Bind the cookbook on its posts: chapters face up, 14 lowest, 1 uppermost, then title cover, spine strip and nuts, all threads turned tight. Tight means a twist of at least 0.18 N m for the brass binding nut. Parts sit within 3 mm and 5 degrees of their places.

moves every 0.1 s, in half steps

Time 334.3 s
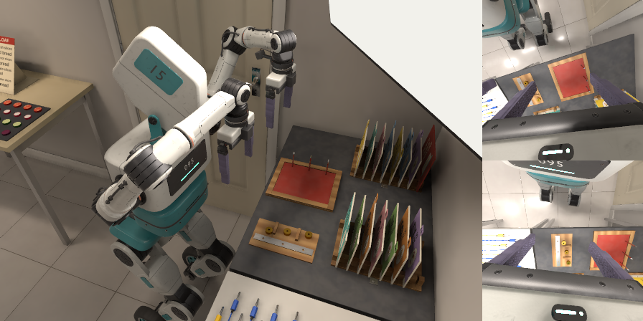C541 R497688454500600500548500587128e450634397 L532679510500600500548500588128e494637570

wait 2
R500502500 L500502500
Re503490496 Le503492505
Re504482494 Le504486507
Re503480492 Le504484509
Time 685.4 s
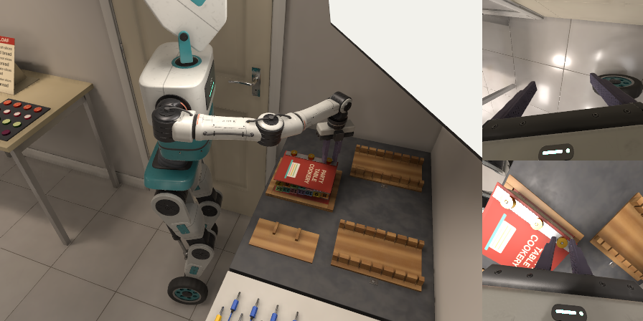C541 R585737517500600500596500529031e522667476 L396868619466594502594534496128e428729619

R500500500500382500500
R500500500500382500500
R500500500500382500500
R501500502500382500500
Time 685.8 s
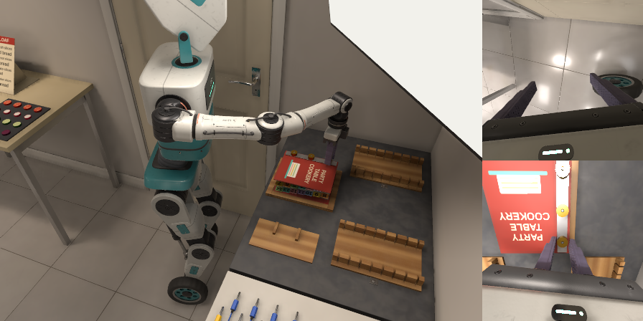C541 R585737516500600500547500588031e522667476 L396868619466594502594534496128e428729619

R500500500500380500500
R500500500500388500469
R500500500500430500500
R500500500500474500500
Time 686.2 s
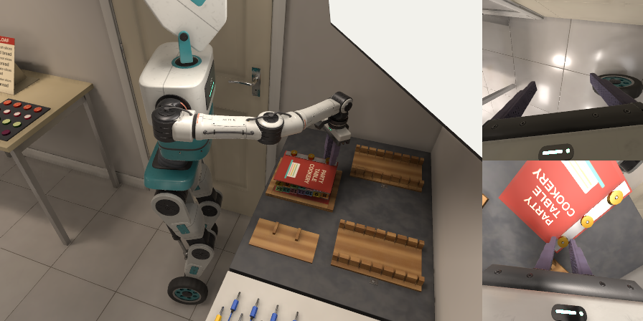C541 R585737517500600500464500593031e522666477 L396868619466594502594534496128e428729619

hold
hold
hold
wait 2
R500500500500546500500
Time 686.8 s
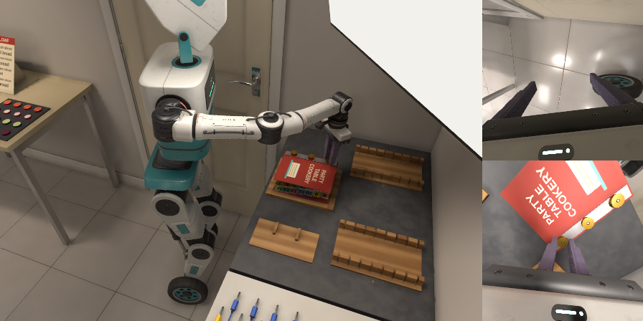C541 R585737517500600500461500592025e522666477 L396868619466594502594534496128e428729619

R500500500500594500500
R500500500500612500500
R500500500500614500500e500508500
R500500500500614500500
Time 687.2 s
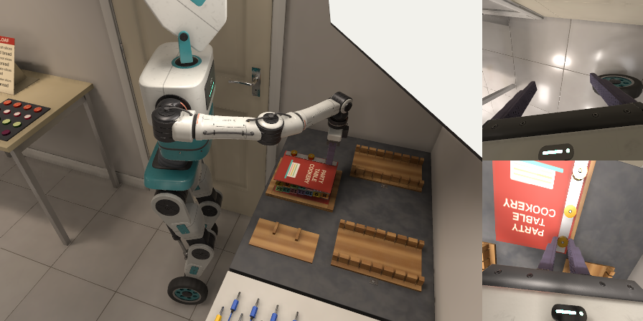C541 R585737516500600500527500596025e522667476 L396868619466594502594534496128e428729619

R501500502500614500500
R501500502500614500500
R501500502500614500500
R502500504500614500500
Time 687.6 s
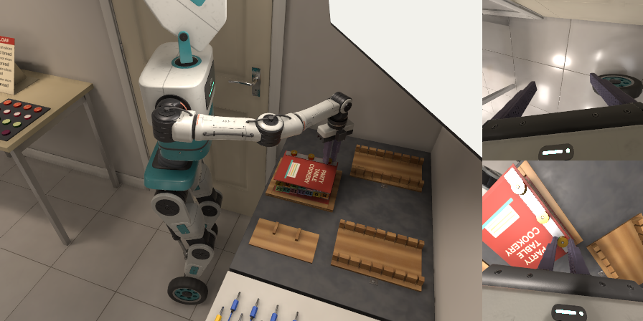C541 R585737516500600500591500542025e522668476 L396868619466594503594534496128e428729619

R502500504500614500500
R502498504500614500500
R504498503502614499500
R504498503501614497500
